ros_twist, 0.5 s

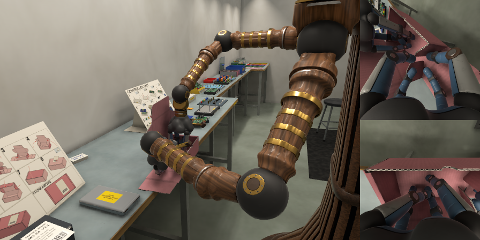R 634 41 830, 3 1 -100, 60 80 3, 0, tips 0 28 160, 28 8 188, -1 33 189, -31 2 190. L 617 193 853, 23 -75 -62, -94 -1 -33, 45, tips 0 37 177, 28 -1 176, -1 -28 175, -27 0 175. Base. Camera 98 1080 1362, 44 -85 -31, -89 -45 -4

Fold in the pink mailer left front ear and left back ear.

right_twist: {linear: {x: 0.000, y: 0.000, z: 0.000}, angular: {x: 0.00, y: 0.00, z: 0.00}}
right_gripper: {position: 0.000}
right_thumb: {thumb_x: 0.000, thumb_y: -0.010, thumb_z: 0.006}
right_index: {index_x: 0.004, index_y: -0.004, index_z: -0.002}
right_middle: {middle_x: 0.000, middle_y: 0.010, middle_z: 0.004}
right_ring: {ring_x: -0.010, ring_y: 0.000, ring_z: 0.002}
left_twist: {linear: {x: 0.005, y: -0.035, z: -0.001}, angular: {x: -0.08, y: 0.03, z: -0.06}}
left_gripper: {position: 0.054}
left_thumb: {thumb_x: 0.000, thumb_y: 0.005, thumb_z: 0.004}
left_index: {index_x: 0.023, index_y: 0.000, index_z: 0.006}
left_middle: {middle_x: 0.000, middle_y: -0.018, middle_z: 0.006}
left_ring: {ring_x: -0.021, ring_y: 0.000, ring_z: 0.007}
cmd_vel: {linear: {x: 0.000, y: 0.000}, angular: {z: 0.000}}
